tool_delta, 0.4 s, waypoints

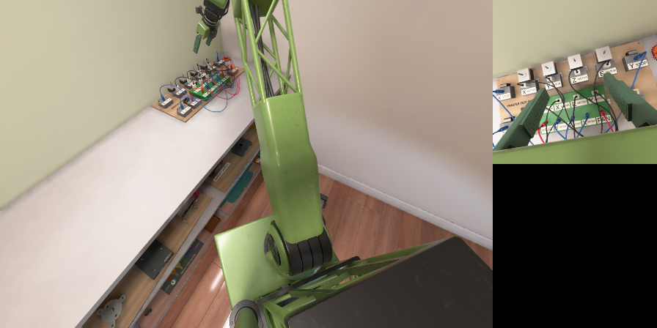R -235 431 1051, -46 85 27, 52 0 86, 93. Base. Head -20 55. Camera 632, 0 82 57, 100 0 0

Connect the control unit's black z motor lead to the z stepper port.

R499501499501500500511 B500500500 E500500
